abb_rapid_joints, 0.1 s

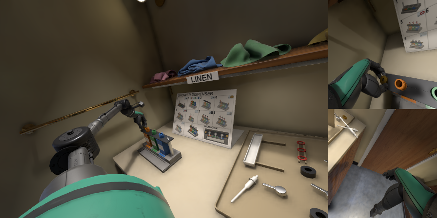R joints 36 55 -10 144 47 -101 47, 447 -217 93, 0 0 -100, 100 1 0, 96, tips 15 -12 123, 21 106 124, 4 106 125, -13 107 122, -28 104 102. L joints 83 110 -66 54 96 -59 0, 275 858 146, 1 -1 -100, -59 -81 0, 18, tips 14 -31 123, 23 -65 125, 6 -63 124, -10 -43 56, -22 -42 51. Torso joints 124. Base. Head 67 9. Camera 174 85 441, 32 91 -27, 88 -39 -27
T_ROB_R: MoveAbsJ [36.4,54.7,-9.9,143.8,47.0,-100.7,46.7], vmax, fine, tool0;
T_ROB_R: g_MoveTo 96.0;
T_ROB_R: Set_thumb [15.0,-12.0,123.1];
T_ROB_R: Set_index [21.1,105.6,124.2];
T_ROB_R: Set_middle [4.0,106.3,125.3];
T_ROB_R: Set_ring [-12.5,106.7,121.6];
T_ROB_R: Set_little [-28.1,104.4,102.2];
T_ROB_L: MoveAbsJ [83.0,109.9,-65.9,54.3,96.1,-59.0,0.3], vmax, fine, tool0;
T_ROB_L: g_MoveTo 18.2;
T_ROB_L: Set_thumb [14.4,-30.6,123.4];
T_ROB_L: Set_index [23.5,-64.5,124.8];
T_ROB_L: Set_middle [5.5,-63.2,124.1];
T_ROB_L: Set_ring [-10.3,-42.7,55.7];
T_ROB_L: Set_little [-22.0,-41.8,50.9];
Set_torso [123.8];
Set_base [0.0,0.0,0.0];
Set_head [67.0,9.5];

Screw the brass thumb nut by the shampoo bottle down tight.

T_ROB_R: MoveAbsJ [36.5,54.7,-9.9,143.8,47.0,-100.7,46.6], vmax, fine, tool0;
T_ROB_L: MoveAbsJ [88.5,102.1,-60.9,37.4,104.0,-68.2,-33.2], vmax, fine, tool0;
T_ROB_L: g_MoveTo 3.8;
T_ROB_L: Set_thumb [15.0,-40.5,120.4];
T_ROB_L: Set_index [22.4,-57.7,123.1];
T_ROB_L: Set_middle [5.5,-58.2,122.3];
T_ROB_L: Set_ring [-10.4,-43.0,55.3];
T_ROB_L: Set_little [-21.6,-41.9,51.1];
Set_base [-0.1,0.0,0.0];
Set_head [66.9,9.5];
